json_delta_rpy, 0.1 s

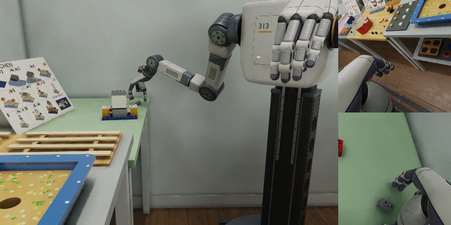R 2 -770 799, 0 0 -100, 14 -99 0, 74, tips 15 2 124, 24 91 125, 6 91 125, -10 40 66, -21 39 60. L 592 199 1085, 0 0 -100, -100 0 0, 96, tips 15 12 123, 21 -106 124, 4 -106 125, -13 -107 122, -28 -104 102. Base. Camera 1113 363 1150, -74 -62 -26, -64 77 -1

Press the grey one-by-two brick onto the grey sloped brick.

{"right": {"position": {"x": 0.1, "y": -1.0, "z": -4.4}, "grip": 0.67, "index": {"index_x": 0.0, "index_y": -1.4, "index_z": 0.0}, "middle": {"middle_x": 0.0, "middle_y": -1.1, "middle_z": 0.0}}}
